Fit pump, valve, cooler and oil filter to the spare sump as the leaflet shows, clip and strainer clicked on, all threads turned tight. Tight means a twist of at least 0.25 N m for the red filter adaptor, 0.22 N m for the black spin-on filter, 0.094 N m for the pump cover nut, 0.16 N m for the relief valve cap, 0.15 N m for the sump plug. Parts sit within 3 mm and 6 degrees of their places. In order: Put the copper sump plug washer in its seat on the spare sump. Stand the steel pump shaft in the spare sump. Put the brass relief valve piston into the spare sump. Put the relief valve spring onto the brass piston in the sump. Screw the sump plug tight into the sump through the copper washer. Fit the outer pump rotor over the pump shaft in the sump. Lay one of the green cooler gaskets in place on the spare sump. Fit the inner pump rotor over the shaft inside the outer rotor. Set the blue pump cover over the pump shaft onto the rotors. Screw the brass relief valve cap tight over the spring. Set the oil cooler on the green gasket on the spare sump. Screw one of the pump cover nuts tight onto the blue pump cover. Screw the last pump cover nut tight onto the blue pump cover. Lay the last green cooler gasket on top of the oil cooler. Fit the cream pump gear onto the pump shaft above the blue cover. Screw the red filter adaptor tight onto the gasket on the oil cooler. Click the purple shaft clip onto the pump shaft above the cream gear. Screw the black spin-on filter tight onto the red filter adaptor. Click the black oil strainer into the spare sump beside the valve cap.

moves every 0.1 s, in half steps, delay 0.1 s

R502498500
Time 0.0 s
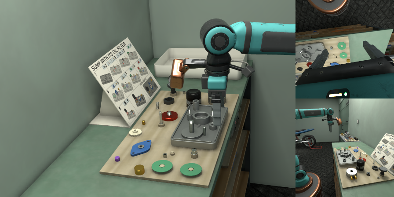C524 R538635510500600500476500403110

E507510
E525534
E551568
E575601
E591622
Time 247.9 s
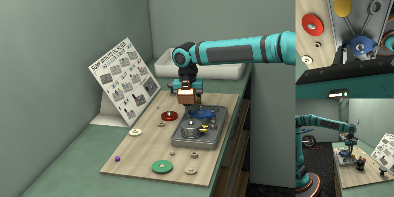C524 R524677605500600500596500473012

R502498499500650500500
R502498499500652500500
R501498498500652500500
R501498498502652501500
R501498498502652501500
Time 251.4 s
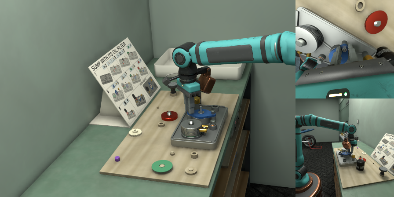C524 R524678605500600500453500588023

R501498498502350501500
R503496497501350502500
R503496496501348502500
R501496498500348500500
R502498498500348500500
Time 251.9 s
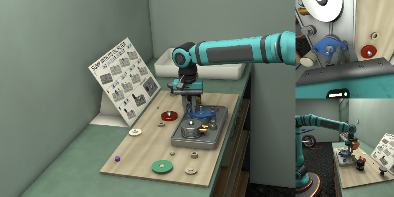C524 R524678605500600500400500508023

R500498498500348500500
R501498498500348500500
R501496498500348500500
R501496499500350500500
R503496498500350500500
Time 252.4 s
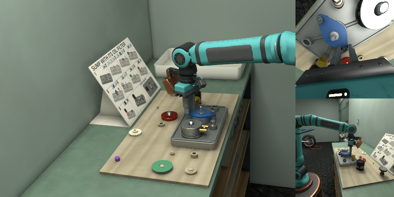C524 R524678605500600500432500426023

R503498496500350500500
R501498498500348500500
R502498498500348500500
R500498498500348500500
R501498498500348500500
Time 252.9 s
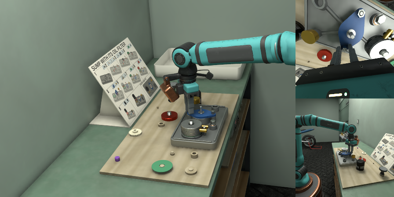C524 R524678605500600501535500406023

R501498498500348500500
R501498499500348500500
R502496499500356500500
R501496497500394500500
R502496498500438500500
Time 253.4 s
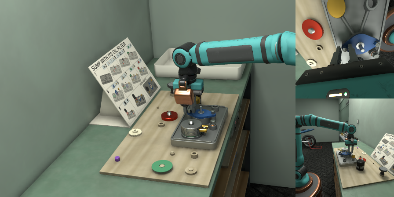C524 R524678605500600501598500480023

hold
hold
R502498498
hold
R502498498500508500477
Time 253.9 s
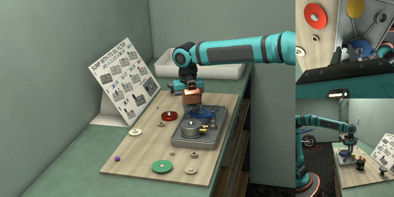C524 R524678605500600500600500507023

R502498498500546500500
R502498498500590500500
R502498498500628500500
R502498498500646500500
R501498498500654500500
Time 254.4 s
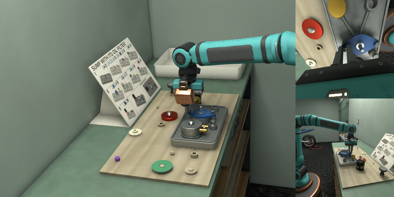C524 R524678605500600500593500463012

R501498497500656500500
R500498497500656500500
R501498498499656502500
R501498498499658502500
R501498498499658502500
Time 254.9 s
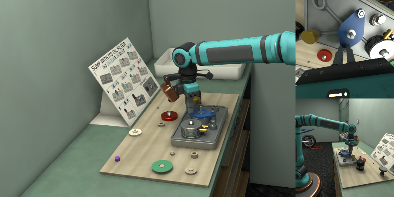C524 R525678605500600500515500401012

R500498498500658500500
R500498500500656500500
R500498500500656500500
R500498500502656499500
R500498500503656500500
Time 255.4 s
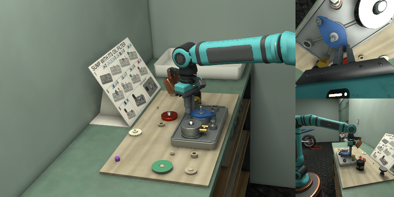C524 R524678604500600499422500437012

R500498500503652499500
R500498500502624501500
R502498500502592500500
R502498500502566500500
R502498500502552500500
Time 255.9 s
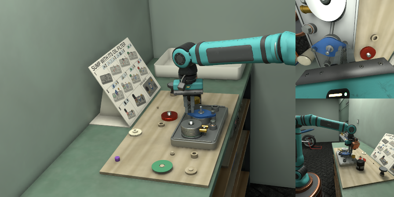C524 R524678604500600500401500517012

R502498500500548500500
R502498499500546500500
R502498499500546500500
R502498499500544500500
R502498499500536500500
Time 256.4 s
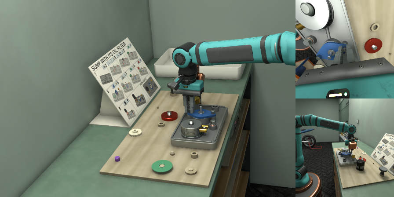C524 R524678604500600500412500548012

R502498499500528500500
R502498499500522500500
R502498499500498500500
hold
hold
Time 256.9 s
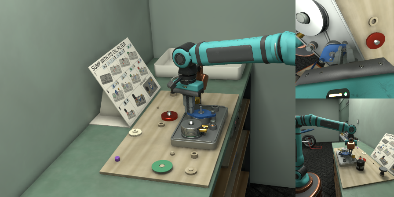C524 R524678604500600500420500560012

hold
hold
R502498499500530500500
R502498499500556500500
R502498499500558500500
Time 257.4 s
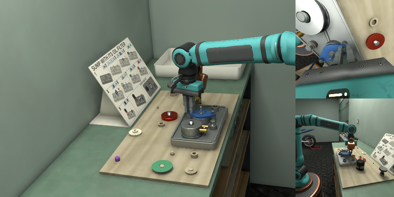C524 R524678604500600500419500558012

hold
hold
hold
hold
hold
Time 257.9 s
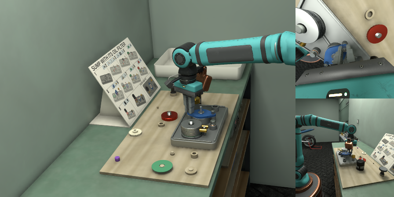C524 R524678604500600500435500576012

R501498498500502500510
R501498498500502500509
hold
hold
R503494497
R501476496
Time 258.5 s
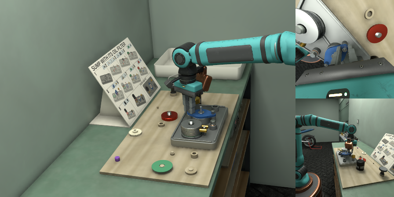C524 R524678605500600500436500577021

R498454490
R487440466
R473438433
R454454392
R440470362500500500540
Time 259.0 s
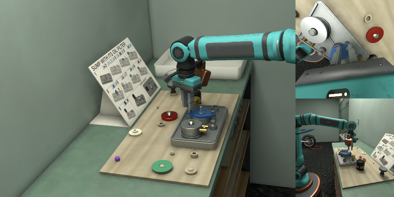C524 R522670599500600500436500577021

R432486344500500500540
R428494336500500500540
R428498333500500500535
R427500331
R427508331499500502500
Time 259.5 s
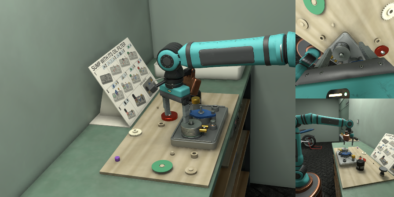C524 R509667570501600501436500577086

R429518335
R436538351
R445558372
R460574407
R473580439
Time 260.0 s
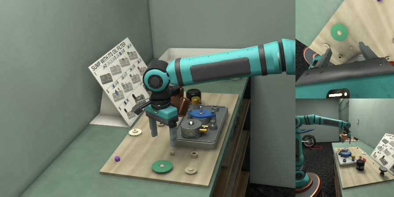C524 R496673541500600501436500577086

R487572466
R496558483
R499536494
R501518498
hold
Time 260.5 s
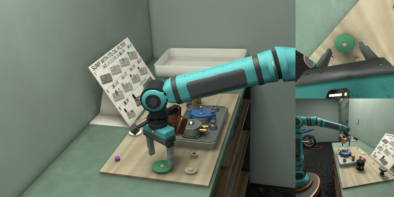C524 R493686535500600500436500577086

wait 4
R502498501
hold
hold
R502510501
R502520501
R502528501
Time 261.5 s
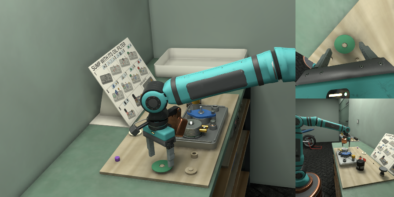C524 R493687536500600500436500577086

R503528500
R503524500
R503516500
hold
R502502501500500500460
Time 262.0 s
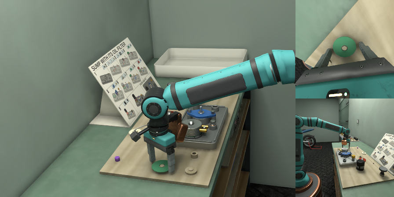C524 R493692536500600500436500577086

R503500500500500500460
R503498500500500500460
R503498500500500500490
R501498498500500500490
R500498500500500500490
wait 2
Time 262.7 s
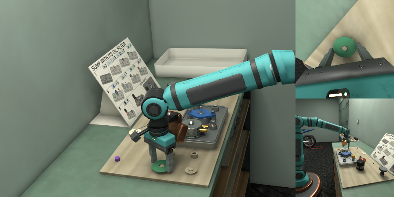C524 R493692536500600500436500577070

hold
R503498500
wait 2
R503480500
R503458503
R506428505
R514406514
R529392534
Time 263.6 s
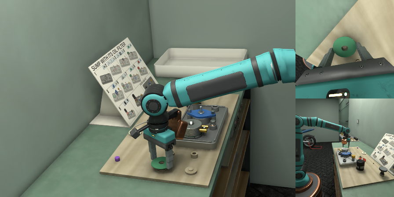C524 R493688536500600500436500577070

R545388558
R565406588
R581432609
R592460621
R595480623
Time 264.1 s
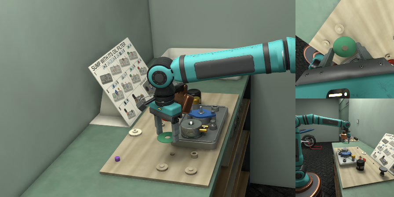C524 R500670545500600500436500577070

R590492617
R582498607
R570502591
R557508576
R539514550
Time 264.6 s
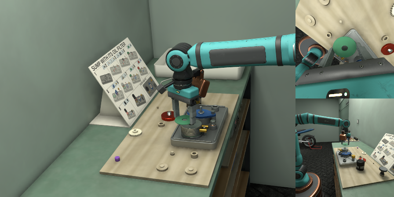C524 R518667569500600499436500577070

R524522530
R513520513
hold
hold
R501500498
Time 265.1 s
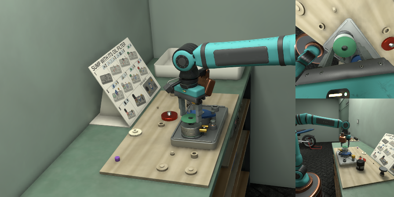C524 R523671576500600500436500577070

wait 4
R503498497
hold
hold
hold
R503502497
R503504497
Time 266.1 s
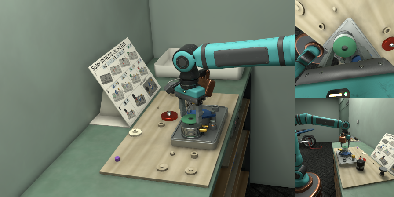C524 R523671576500600500436500577070

R503508497
R501510498
R501512498
R501512498
R501512498
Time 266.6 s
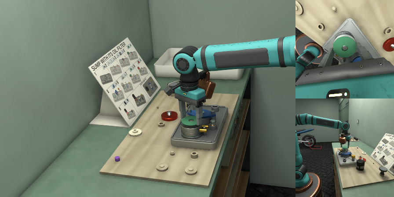C524 R523673576500600500436500577070

R501510498
R501510498
R501508498
hold
hold
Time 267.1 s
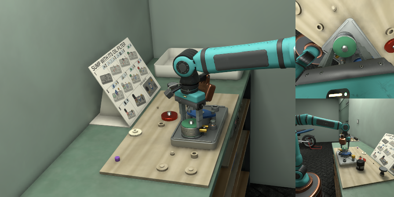C524 R523675576500600500436500577070

hold
R501500498501500498510
hold
hold
hold
R500486500
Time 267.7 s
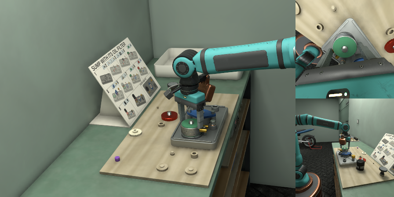C524 R523676576501600501436500577080

R496468502
R478454511
R450448523
R414458538
R381474552
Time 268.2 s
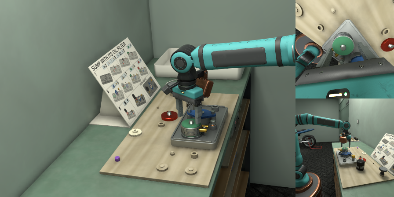C524 R520670577501600501436500577080

R361488561499500502460
R349496567499500502460
R346502567499500502460
R346510567500500503479
R357526563
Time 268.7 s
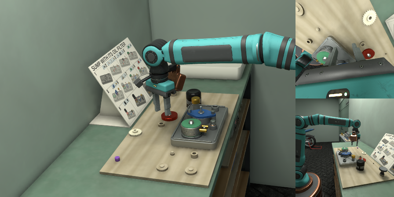C524 R495667588501600500436501577039

R373546556
R402562543
R432572529
R460570516
R481560507
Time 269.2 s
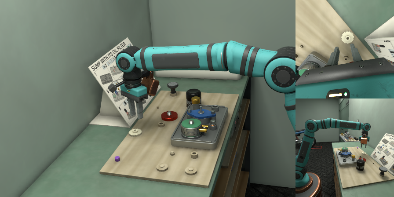C524 R471676599500600500436500577036

R493542502
R498524499500500500500
hold
hold
hold
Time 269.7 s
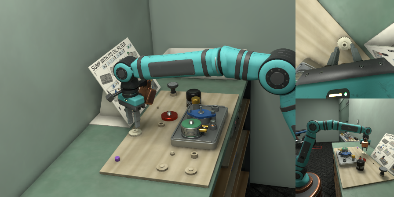C524 R469685600500600500436500577036

hold
R503510500
R504524498
R504534498
R504534498
R503526500
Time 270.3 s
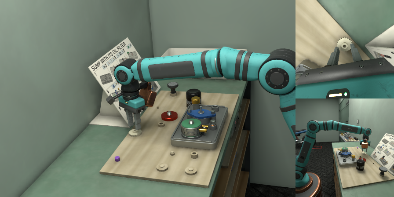C524 R469688600500600500436500577036

R501518498
hold
R501502498500500500465
hold
hold
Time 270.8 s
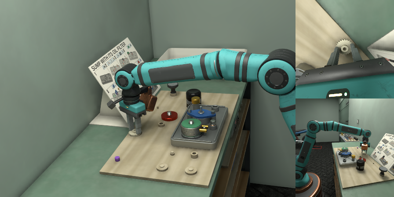C524 R469692600500600500436500577027

hold
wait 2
R501478498
R504454498
R510422498
R524400496
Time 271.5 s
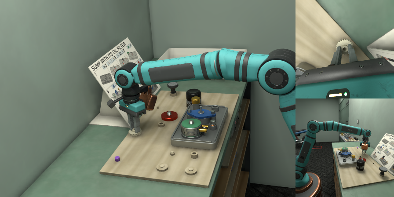C524 R469690600500600500436500577021

R548384498
R579380498
R612392500
R639414498
R656444500
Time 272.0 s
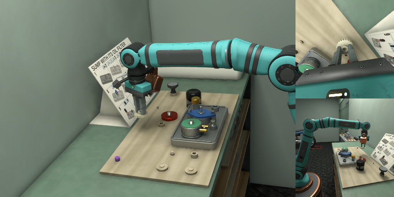C524 R479670600500600500436500577021

R666470500
R670486498
R669494500501502498500
R660496498
R645498498
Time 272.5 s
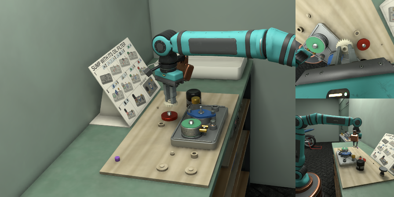C524 R510663601499600500436500577021

R623500498
R601504500
R571514499
R542520499
R520520498
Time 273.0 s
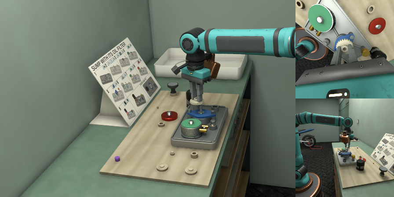C524 R533664601500600500437500577021

hold
hold
hold
hold
hold
R503500497
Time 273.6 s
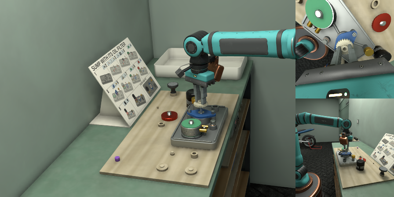C524 R535667601500600500437500577021

R503502497
R503506497
R501508498
R501510498
R501512498
R501512498
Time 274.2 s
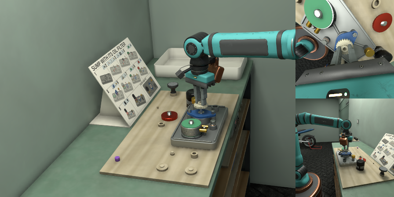C524 R535668601500600500437500577021

R501512498
R501512498
R501512498
R503512497
R503512497
